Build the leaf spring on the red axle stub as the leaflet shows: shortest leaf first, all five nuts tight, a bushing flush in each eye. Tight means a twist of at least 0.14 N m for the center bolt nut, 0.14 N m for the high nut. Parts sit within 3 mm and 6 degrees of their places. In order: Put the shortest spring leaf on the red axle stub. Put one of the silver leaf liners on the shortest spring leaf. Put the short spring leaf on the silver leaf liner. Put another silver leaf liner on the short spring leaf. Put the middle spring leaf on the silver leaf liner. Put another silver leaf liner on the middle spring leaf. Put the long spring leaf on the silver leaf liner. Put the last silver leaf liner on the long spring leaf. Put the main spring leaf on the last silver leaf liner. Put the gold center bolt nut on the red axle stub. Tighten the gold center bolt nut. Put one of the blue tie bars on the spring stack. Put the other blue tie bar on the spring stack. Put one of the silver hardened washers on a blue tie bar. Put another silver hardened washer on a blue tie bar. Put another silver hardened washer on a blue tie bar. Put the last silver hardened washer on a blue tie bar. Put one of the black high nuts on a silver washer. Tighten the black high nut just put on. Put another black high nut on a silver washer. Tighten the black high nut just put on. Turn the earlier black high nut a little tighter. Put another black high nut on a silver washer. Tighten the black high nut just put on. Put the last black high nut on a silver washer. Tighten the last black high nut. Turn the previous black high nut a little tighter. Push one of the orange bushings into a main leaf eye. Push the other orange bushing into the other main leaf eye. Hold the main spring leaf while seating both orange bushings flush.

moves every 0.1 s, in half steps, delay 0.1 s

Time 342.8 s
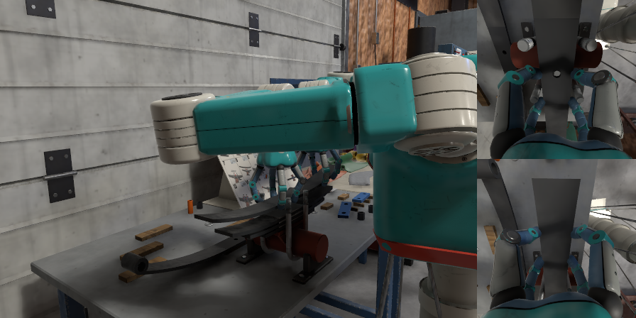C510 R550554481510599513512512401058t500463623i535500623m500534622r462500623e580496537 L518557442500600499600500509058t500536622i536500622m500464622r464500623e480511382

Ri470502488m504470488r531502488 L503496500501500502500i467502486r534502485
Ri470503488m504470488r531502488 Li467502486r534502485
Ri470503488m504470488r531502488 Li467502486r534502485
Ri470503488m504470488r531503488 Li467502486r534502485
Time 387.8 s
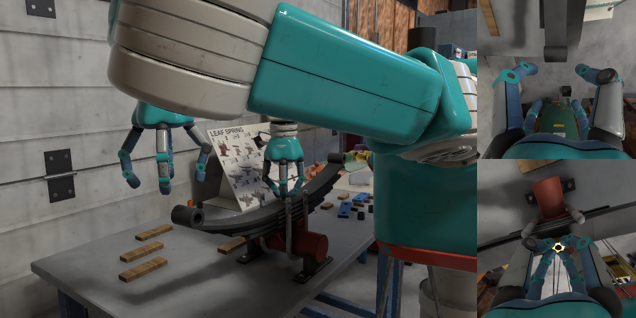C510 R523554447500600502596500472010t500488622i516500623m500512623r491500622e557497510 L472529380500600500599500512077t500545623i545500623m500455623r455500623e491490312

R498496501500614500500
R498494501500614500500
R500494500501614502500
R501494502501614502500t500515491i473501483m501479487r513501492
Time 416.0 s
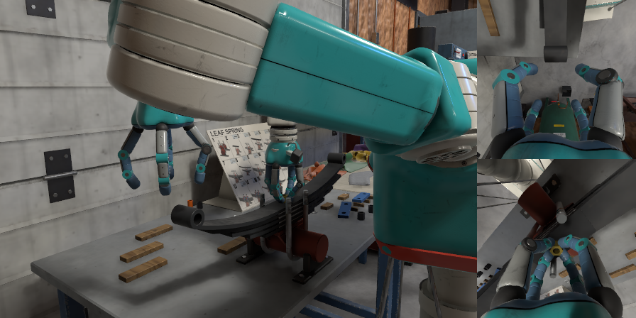C510 R523556448501600502425499566011t500487623i513500622m500512623r488500622e557501511 L472529380500600500599500512077t500545623i545500623m500455623r455500623e491490312

R502496499498616501500
R502496499498618501500
R500494500500616500500
R500494500503616500500e500500500
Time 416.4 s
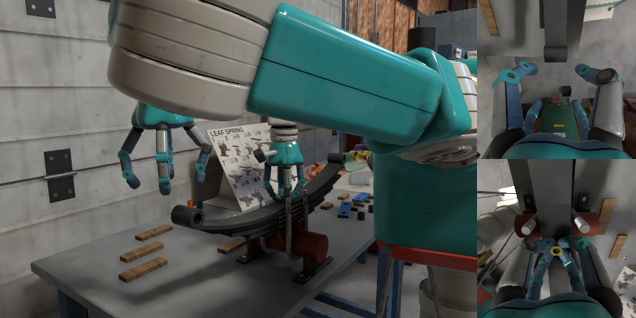C510 R523556448500600501515499599011t500487623i512500622m500512623r488500622e557501511 L472529380500600500599500512077t500545623i545500623m500455623r455500623e491490312

R502494499501612502500
R500496500501590502500
R500494500500564500500
R500494500500552500500
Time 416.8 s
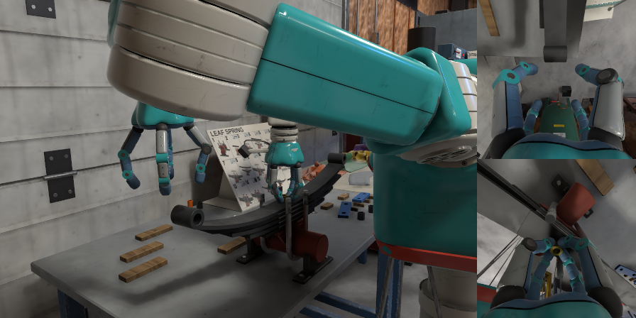C510 R523556448500600501574499567012t500487623i512500622m500512623r488500622e557501511 L472529380500600500599500512077t500545623i545500623m500455623r455500623e491490312

R500494500500552500500
R500494500501552502500
R500494500501550502500
R500494500500550500500
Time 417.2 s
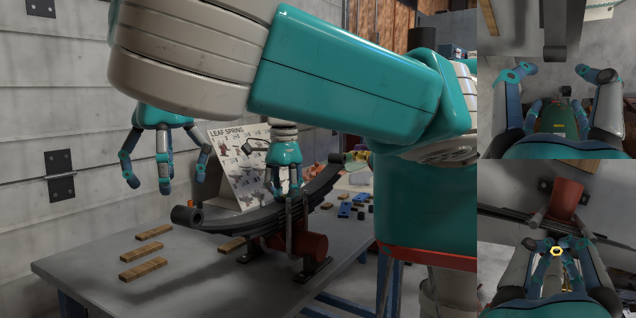C510 R523556448500600501594500533012t500487623i512500622m500513623r488500622e557500511 L472529380500600500599500512077t500545623i545500623m500455623r455500623e491490312

R500494500500550500500
R500494500500538500500
R500494500500526500500
R501494502502520499500i470500477r529500477
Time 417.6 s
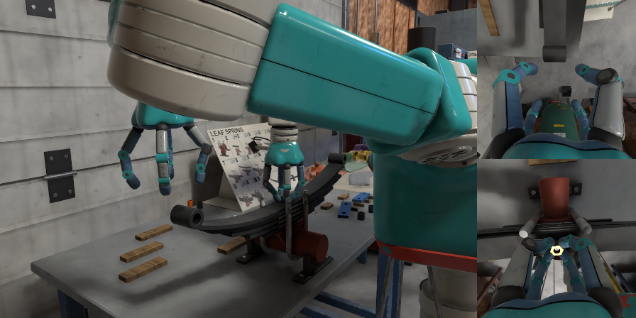C510 R523556447500600501600500501012t500487623i513500622m500513623r489500622e557500511 L472529380500600500599500512077t500545623i545500623m500455623r455500623e491490312

R501494504502518499500r527500479
R501494504500518500500
R504494505501520502500
R504494505503532500500
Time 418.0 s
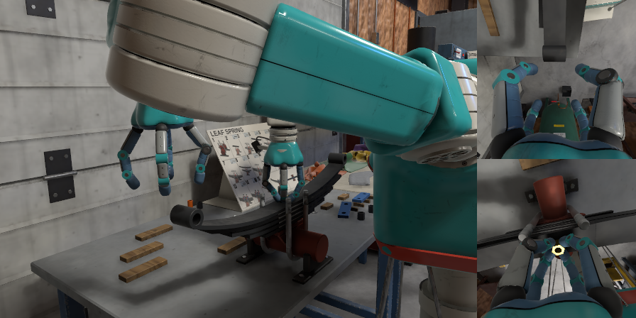C510 R523556447500600501599500488011t500488623i515500623m500513623r491500621e557500511 L472529379500600500599500512077t500545623i545500623m500455623r455500623e491490312

R504496505502544499500
R504496505500538500500
R505496504500524500500
R505496504502520499500
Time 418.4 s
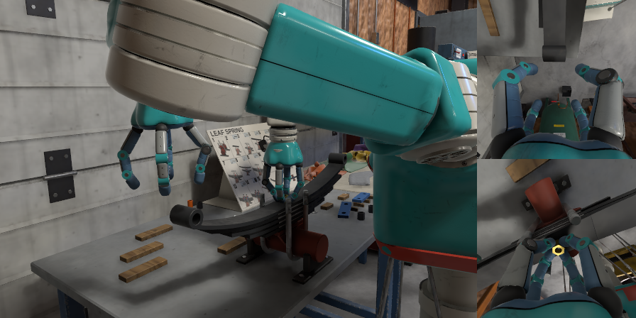C510 R523556447500600501593501463011t500488623i515500623m500513623r490500622e557499511 L472529380500600500599500512077t500545623i545500623m500455623r455500623e491490312

R504496502502520499500
R504496502500518500500
R504496502500518500500t500522485i468500476m501467474
R504496502500518500500
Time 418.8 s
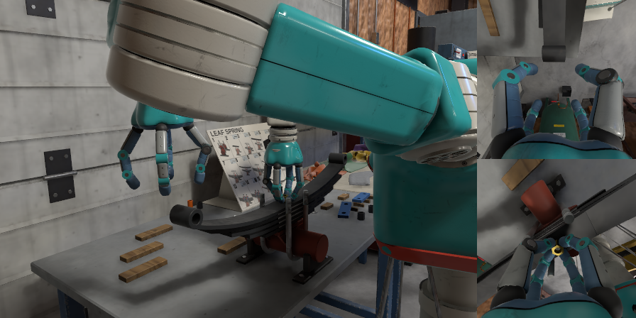C510 R523556447500600501587501451011t500489622i514500622m500513623r489500622e557499511 L472529380500600500599500512077t500545623i545500623m500455623r455500623e491490312

R506496501500518500500
R506496498500518500500m501466473r530500477
R506496498502518499500t500519487m501465473
R508496497502518499500
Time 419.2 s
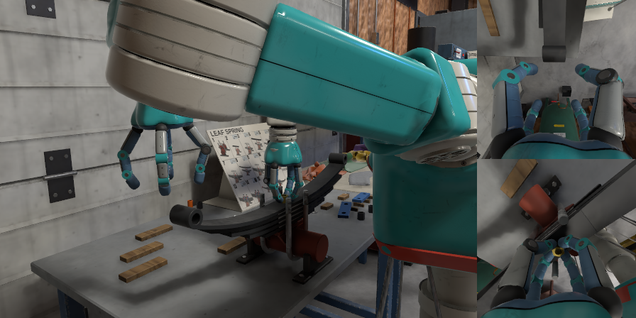C510 R522556448500600501579501439011t500491621i512500622m500515623r489500622e557499511 L472529380500600500599500512077t500545623i545500623m500455623r455500623e491490312

R506496495500518500500
R506496495499530498500t500518488i470501477m501464473r529501478
R506496495499542498500i470502476m501464472r529502477
R506496495500536500500t500517488i471502476m501464472r529502477
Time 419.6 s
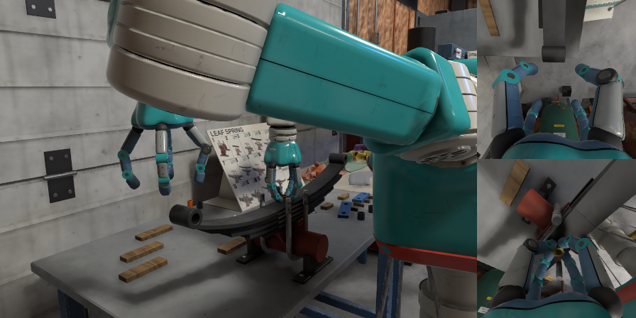C510 R522556448500600501569501427011t500492621i512500622m500516624r489500622e557499511 L472529380500600499599500512077t500545623i545500623m500455623r455500623e491490312

R505496494500524500500i471502477m501464472r529502478
R505496494500520500500i471503477m501463472r529503478
R505496494500518500500i471503477m501463472r529503478
R504496492500518500500t500516489i471503477m501463471r529503477
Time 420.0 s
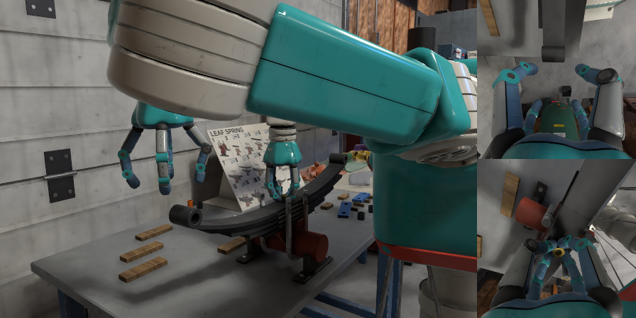C510 R523556449500600501552501415011t500492621i512500622m500516624r489500622e557499511 L472529380500600500599500512077t500545623i545500623m500455623r455500623e491490312

R504496492500518500500i471503477m501463471r529504477
R504496492500518500500i471504477m501463471r529504477
R504496492500520500500i471504477m501463471r529504478
R504496492500520500500i471504477m501463471r529504478
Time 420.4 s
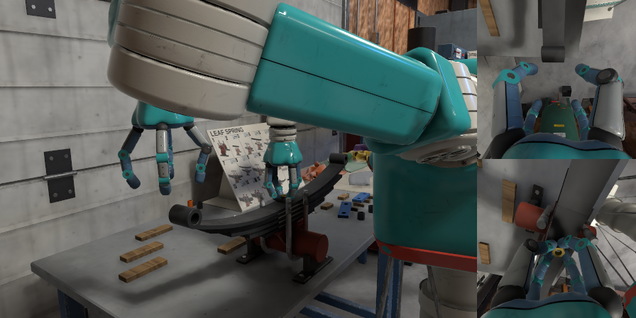C510 R523556449500600501541501409011t500492621i512500622m500516624r489500622e557498511 L472529380500600500599500512077t500545623i545500623m500455623r455500623e491490312

R504496492500518500500t500515490i471504477m501463471r529504478
R504496492500518500500i471505476m501463470r529505477
R503496490500520500500i471505476m501462470r529505477
R503496490500520500500i471505477m501462470r529505478
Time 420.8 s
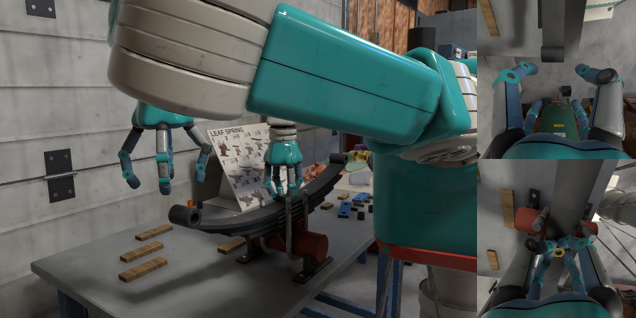C510 R523556449500600501529501404011t500492621i512500622m500516624r489500622e557498511 L472529380500600500599500512077t500545623i545500623m500455623r455500623e491490312

R502498499500492500500i471505477m501462470r529505478
Rt500514491i471505477m501462470r529505478
Ri471505476m501462469r529506477
Ri471506476r529506477
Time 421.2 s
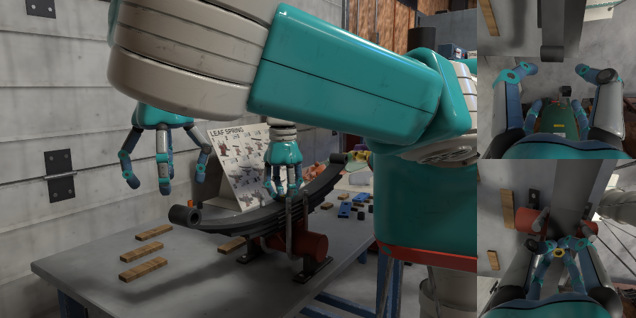C510 R523556449500600501530501405011t500492621i511500622m500516624r489500622e558498512 L472529380500600500599500512077t500545623i545500623m500455623r455500623e491490312

Ri471506476r529506477 L502498499
Rt500507496i484502490m500478487r516502490
Rt500501500i499500500m500499500r501500500
Rt500498500i501500500m500501500r499500500
Rt500497500i502500500m500502500r498500500
R502498496t500496499i503500499m500503499r497500499
Rt500492501i506500500m500505500r494500500
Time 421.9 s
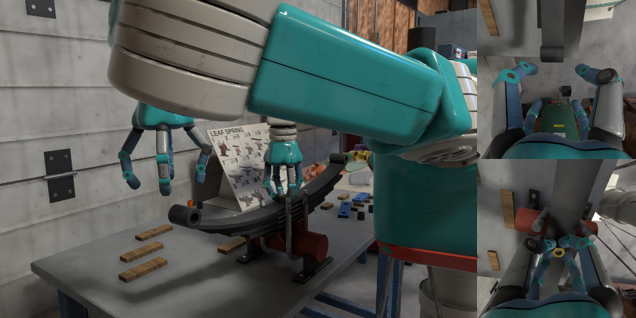C510 R523556449501600501530501404016t500490622i514500622m500519624r486500623e557498512 L472529380500600500599500512077t500545623i545500623m500455623r455500623e491490312

Rt500492501i508500500m500505500r493500500
Ri506500501m500503500r495500501
Rt500497501i502500501
hold
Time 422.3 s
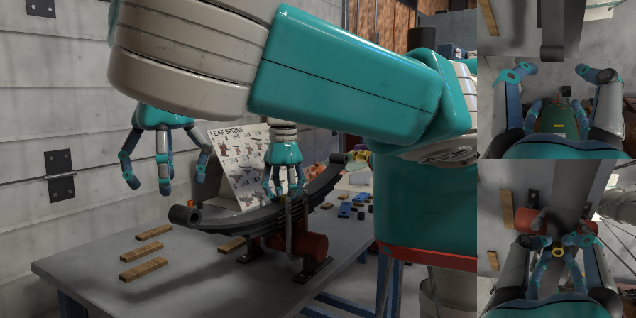C510 R523556448501600501529501404028t500481622i521500622m500522623r480500623e557498511 L472529380500600500599500512077t500545623i545500623m500455623r455500623e491490312

R501484502m500499500
R501460502t500499500
R515442519m500498500
R539434551502498499500
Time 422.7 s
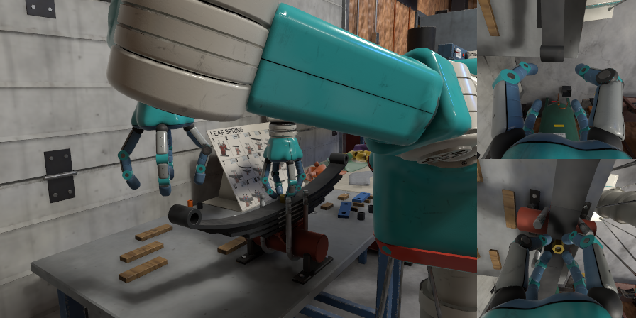C510 R523551449501600501529501404029t500480623i521500623m500522623r479500623e559494513 L472529380500600500599500512077t500545623i545500623m500455623r455500623e491490312

R560442577503498498500
R570458590503498498500
R572470596502498496500
R572474596502498496500
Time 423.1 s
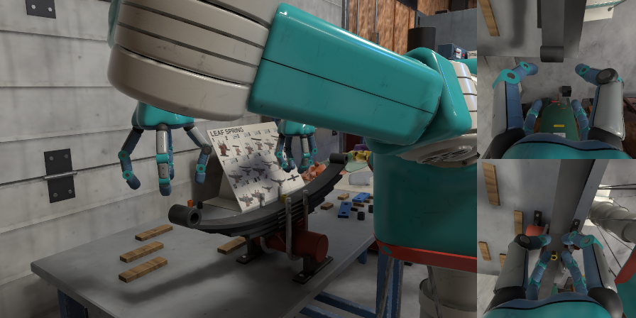C510 R534541464501600503531502405028t500479623i521500623m500521623r479500623e569489526 L472529380500600500599500512077t500545623i545500623m500455623r455500623e491490312

R573474598503496498500
R575474596503496498500
R575476596502498496500
R572478596502498496500
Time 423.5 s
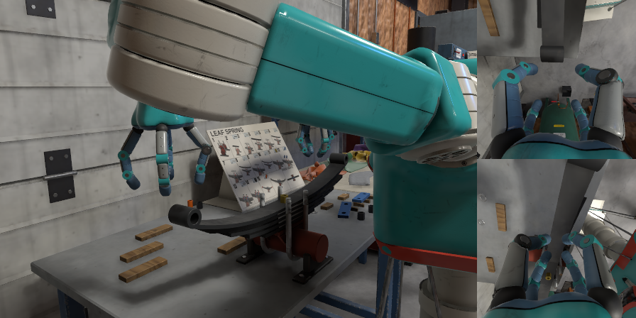C510 R550536486503600504533503406028t500479623i521500623m500521623r479500623e591487542 L472529380501600500599500512077t500545623i545500623m500455623r455500623e491490312

R573482598503498498500
R573486598503498498500
R571506592504496495500
R566534585
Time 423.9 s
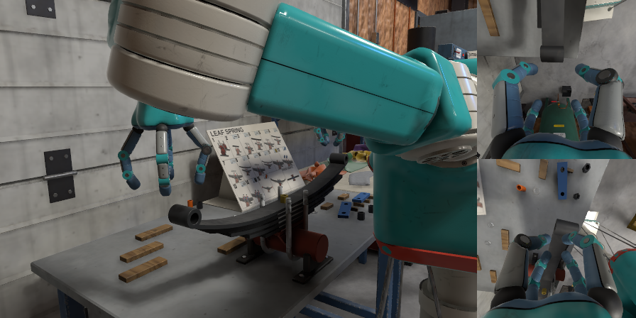C510 R568533510505600506535504406028t500479623i521500623m500521623r479500623e627486551 L472529380500600500599500512077t500545623i545500623m500455623r455500623e491490312

R551566569503498498500
R534594547503498498500
R522610528503498498500
R516614518503496498500e502538506
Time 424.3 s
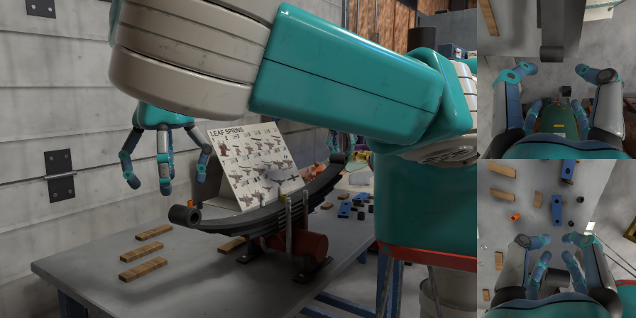C510 R578547523507599507536504407028t500479623i521500623m500521623r479500623e639490550 L472529380500600500599500512077t500545623i545500623m500455623r455500623e491490312

R511608511503496498500e491540507
R509594508e486542505
R505570506502500499500
R505542504
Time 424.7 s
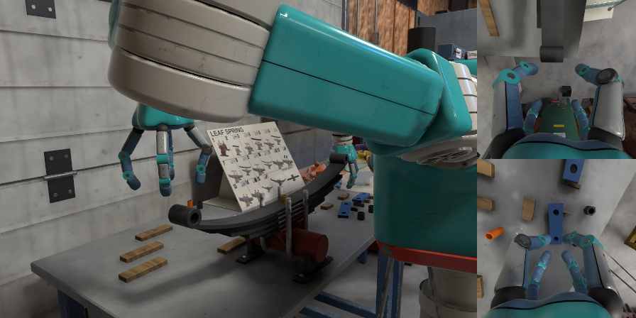C510 R580574527510599509538505408028t500479623i521500623m500521623r479500623e638501552 L472530380500600500599500512077t500545623i545500623m500455623r455500623e491490312

R504522502
hold
hold
hold
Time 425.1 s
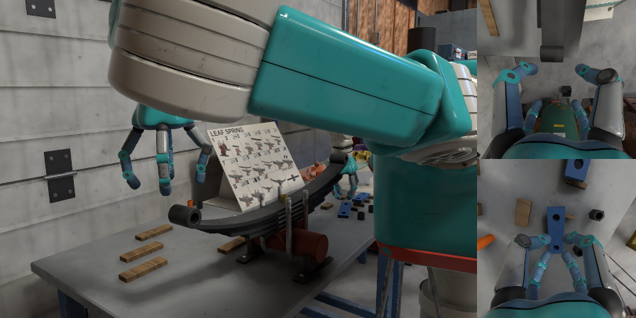C510 R581579527510599509538505408028t500479623i521500623m500521623r479500623e637502552 L472529380500600500599500512077t500545623i545500623m500455623r455500623e491490312

hold
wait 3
R503512500t500491500i509500500m500509500r491500500 Le502490496
R504526502501498502500t500484500i516500500m500516500r484500500
R505534504
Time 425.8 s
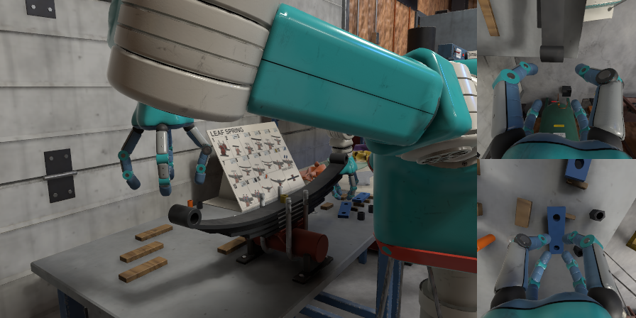C510 R581580527510599509538505408032t500477623i522500623m500522623r478500623e637502552 L472529380500600500599500512077t500545623i545500623m500455623r455500623e491489312

R506536501501500502500
R504526502
R504516502501500502500
R503508500
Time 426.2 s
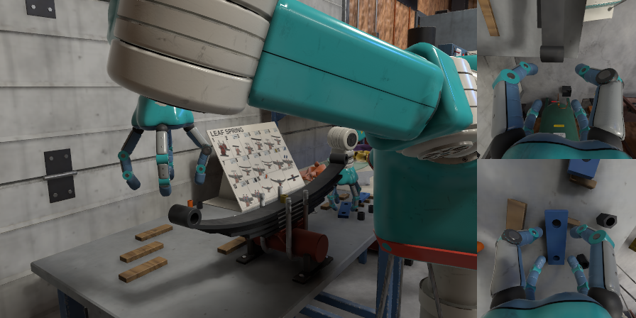C510 R581587528509599510539506408059t500464623i536500623m500536623r464500623e637506552 L472530380500600500599500512077t500545623i545500623m500455623r455500623e491489312

hold
hold
hold
R502498499
R502500499
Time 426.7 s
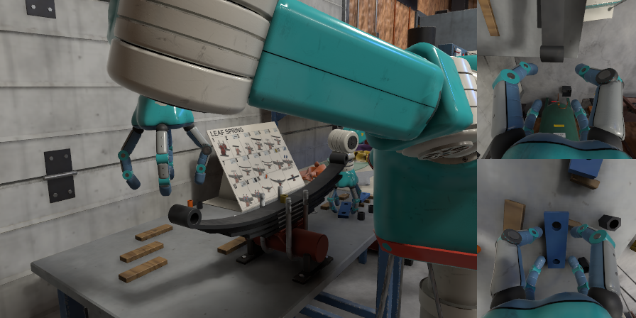C510 R582589528508599511539507408060t500463623i536500623m500537623r463500623e637507552 L472529380500600500599500512077t500545623i545500623m500455623r455500623e491489312

R502502499
R501502502
R501500502
hold
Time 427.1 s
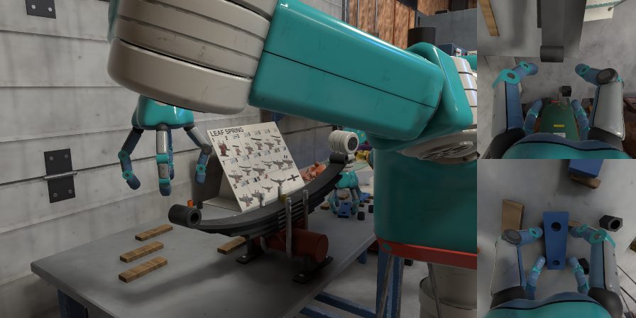C510 R582590528508599511539507408060t500463623i536500623m500537623r463500623e637508552 L472529380500600500599500512077t500545623i545500623m500455623r455500623e491489312

hold
Rt500505500i495500500m500495500r505500500
hold
Rt500505500i495500500m500495500r505500500
Rt500505500i495500500m500495500r505500500
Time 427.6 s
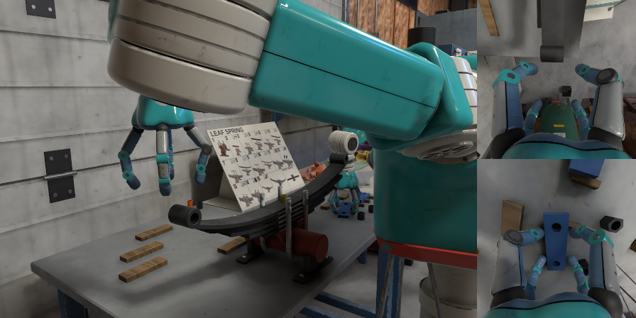C510 R582590529508599511539507408053t500467623i533500623m500534623r466500623e637508552 L472529380500600500599500512077t500545623i545500623m500455623r455500623e491489312

Rt500505500i495500500m500495500r505500500
Rt500499500i495500500m500495500r502500500
Rt500504498i493500498m500493498r507500498
R502498499t500514495i481500493m500481493r519500493
Rt500522491i471500486m500471486r530500486
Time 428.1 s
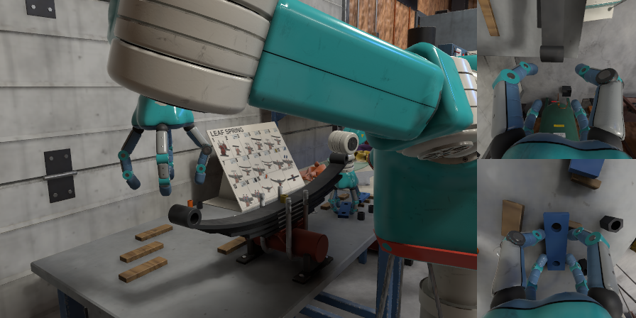C510 R582590528508599511539507408047t500469623i530500624m500529624r469500623e637508552 L472529380500600500599500512077t500545623i545500623m500455623r455500623e491489312

Rt500523490i469500484m500469484r532500484
Rm500470484
R502484499
R502460499
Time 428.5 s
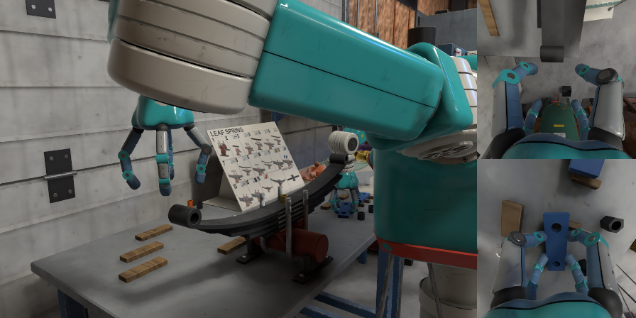C510 R582590528508599511539507408042t500472622i527500623m500527623r472500623e637508552 L472529380500600500599500512077t500545623i545500623m500455623r455500623e491489312

R498428497500492500500
R495398494497480500500
R494380492496472498500
R495374491496468498500
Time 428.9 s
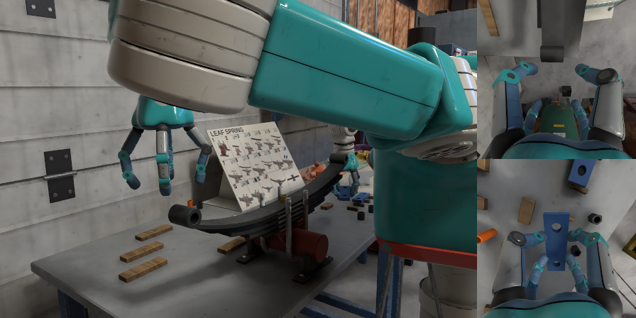C510 R581573528507599510548505412042t500472622i527500623m500527623r472500623e640500552 L472529380500600500599500512077t500545623i545500623m500455623r455500623e491489312

R494372489494466499500
R494372489494468499500e512444486
R486378478494466499500
R471392456494462499500
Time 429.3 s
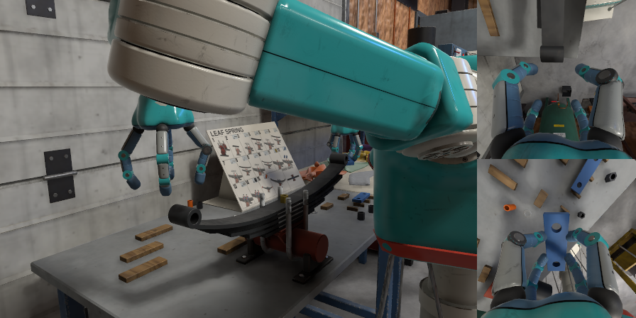C510 R580545525506599508568502427042t500472622i527500623m500527623r472500623e643487549 L472529380500600500599500512077t500545623i545500623m500455623r455500623e491489312

R457422432494462499500
R443458410494464499500
R436488398494466499500
R434506395496468501500
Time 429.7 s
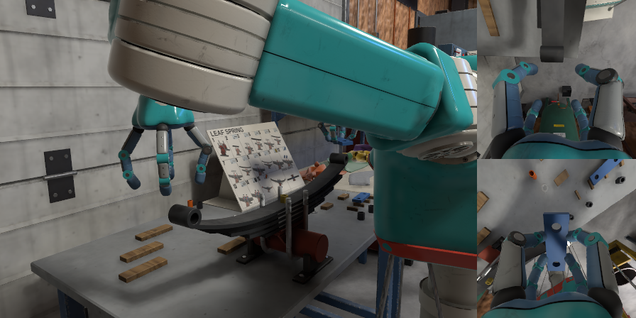C510 R567532505504600505588499453042t500472622i527500623m500527623r472500623e619485550 L472529380500600500599500512077t500545623i545500623m500455623r455500623e491489312

R435516396496468501500
R436520395496468501500e367514462
R436520395494468502500e378510450
R436520395495468504500
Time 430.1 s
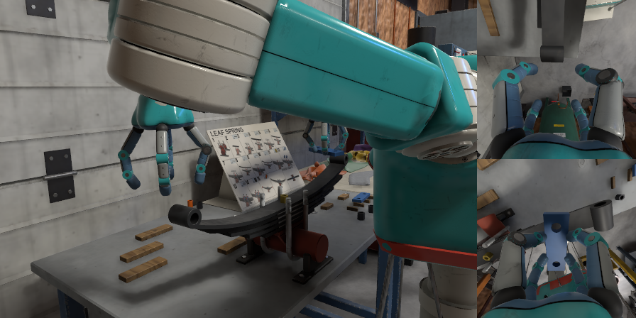C510 R554536485503600504596498473042t500472622i527500623m500527623r472500623e596488545 L472529380500600500599500512077t500545623i545500623m500455623r455500623e491489312

R438522397497468502500
R439522398497468502500
R445518409495470504500
R453514423497476502500
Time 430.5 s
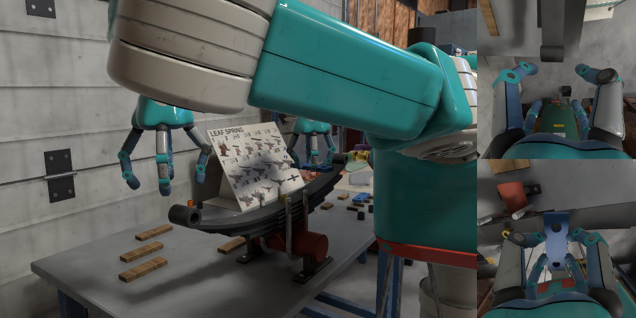C510 R540542463502600502600498497042t500472622i527500623m500527623r472500623e572492530 L472529380500600500599500512077t500545623i545500623m500455623r455500623e491489312

R466510443497482502500
R479504463497488502500
R489500483498494501500
hold
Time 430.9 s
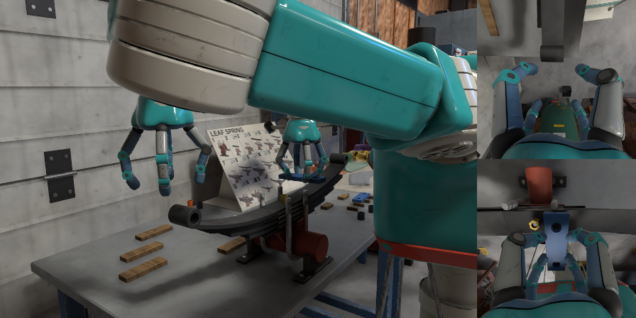C510 R533545451501600500600499510042t500472622i527500623m500527623r472500623e562494519 L472529380500600500599500512077t500545623i545500623m500455623r455500623e491489312

R500496497
R502494499i470499484r530499484
Ri470499484r530499484
Ri470499484r530499484
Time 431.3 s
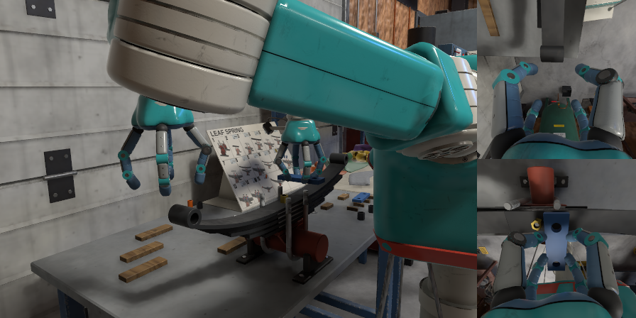C510 R533545451501600500600499510042t500472622i527500623m500527623r472500623e562495518 L472529380500600500599500512077t500545623i545500623m500455623r455500623e491489312

Ri470499484r530499484
Ri470499484r530499484
Ri470499484r530499484
Ri470499484r530499484
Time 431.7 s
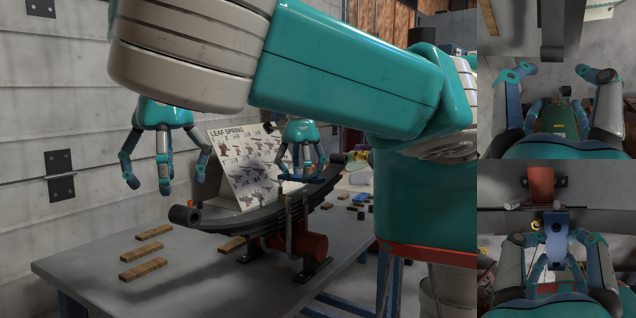C510 R533545451501600500600499510042t500472622i527500623m500527623r472500623e562495518 L472529380500600500599500512077t500545623i545500623m500455623r455500623e491489312

Ri470499484r530499484
R497498502i470499484r530499484
R489502509501500502500i470498484r530498484
R484508515i470498484r530498484
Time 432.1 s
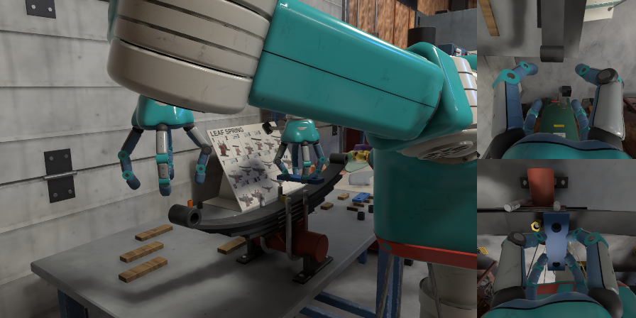C510 R532546452501600500600499510042t500472622i527500623m500527623r472500623e562495518 L472529380500600500599500512077t500545623i545500623m500455623r455500623e491489312

R484512515i470498484r530498484
R489510511500498500500i470498484r530498484
R495508504i470498484r530498484
R500504500i470498484r530498484
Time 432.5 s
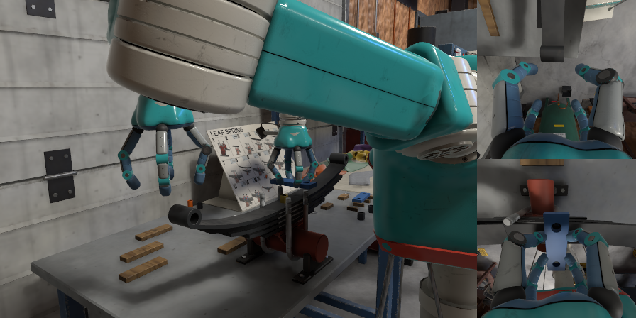C510 R529549455500600500599500511042t500472622i527500623m500527623r472500623e562497519 L472529380500600500599500512077t500545623i545500623m500455623r455500623e491489312

Ri470498484r530498484
Ri470498484r530498484
Ri470498484r530498484
Ri470498484r530498484
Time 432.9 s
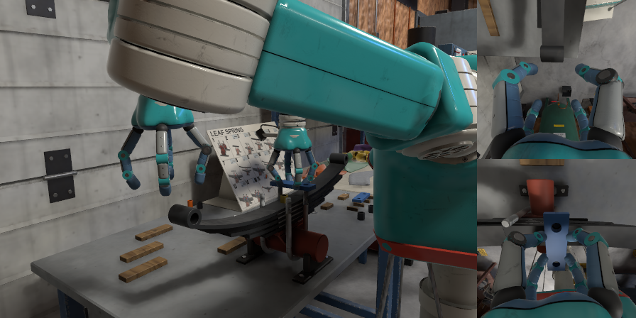C510 R529550455500600500599500511042t500472622i527500623m500527623r472500623e562497519 L472529380500600500599500512077t500545623i545500623m500455623r455500623e491489312

Ri470498484r530498484
R502498499t500521491i470498484r530498484
R502500499i470498484r530498484
R502502499i470498484r530498484
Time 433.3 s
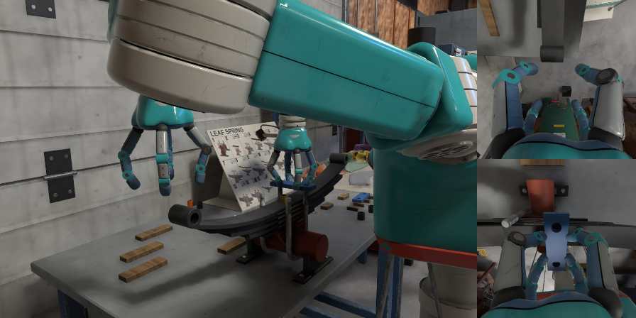C510 R529550455500600500599500511042t500472622i527500623m500527623r472500623e562497519 L472529380500600500599500512077t500545623i545500623m500455623r455500623e491489312

R502502499i470498484r530498484
R502504499i470498484r530498484
R502504499i470498484m499470484r530498484
R503504500i470498484m499470484r530498484
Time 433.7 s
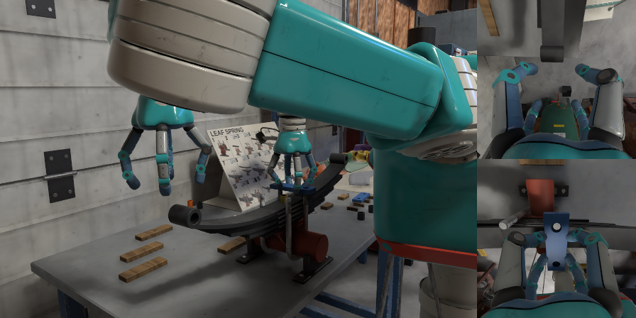C510 R529552455500600500599500511042t500472622i527500623m500527623r472500623e562499519 L472529380500600500599500512077t500545623i545500623m500455623r455500623e491489312

R503506500i470498484m499470484r530498484
R502506499i470498484m499470484r530498484
R502504499i470498484m499470484r530498484
R502504499i470498484m499470484r530498484
